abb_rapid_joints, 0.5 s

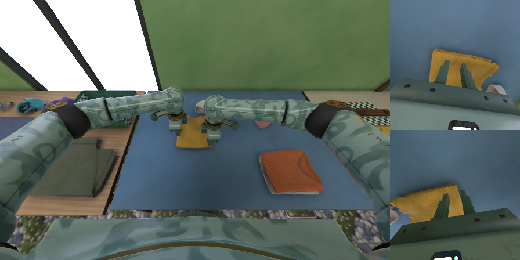R joints 77 22 -95 91 101 -94 10, 452 -71 845, -2 0 -100, -100 -1 2, 28. L joints 76 20 -90 83 97 -96 5, 503 80 853, 6 1 -100, 100 2 6, 28. Torso joints 343. Base. Head 0 54. Camera 137 0 1370, 58 0 -81, 0 -100 0
T_ROB_R: MoveAbsJ [77.3,21.7,-95.4,91.4,100.6,-94.2,10.2], vmax, fine, tool0;
T_ROB_R: g_MoveTo 27.6;
T_ROB_L: MoveAbsJ [75.8,20.2,-89.8,83.4,97.0,-95.7,5.0], vmax, fine, tool0;
T_ROB_L: g_MoveTo 27.7;
Set_torso [343.5];
Set_base [0.0,0.0,0.0];
Set_head [0.0,54.4];

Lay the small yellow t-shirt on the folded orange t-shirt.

T_ROB_R: MoveAbsJ [75.8,20.5,-95.4,88.7,98.9,-92.9,8.6], vmax, fine, tool0;
T_ROB_L: MoveAbsJ [73.5,22.0,-91.7,89.3,97.3,-95.9,9.6], vmax, fine, tool0;
